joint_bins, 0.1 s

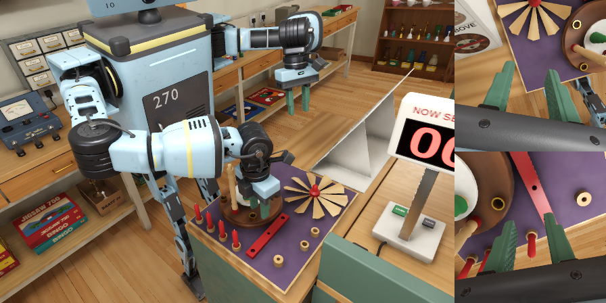R joints 95 22 -96 80 89 -81 -23, 513 -98 129, 0 4 -100, 99 -16 0, 32. L joints 95 42 -72 111 87 -99 41, 437 173 274, 16 -8 -98, -45 -89 -1, 36. Torso joints 516. Base. Camera 846 -459 665, -63 52 -58, 69 71 -10

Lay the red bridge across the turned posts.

123 125 126 121 124 131 113 74 128 128 128 128 128 128 128 83 128 128 128 128
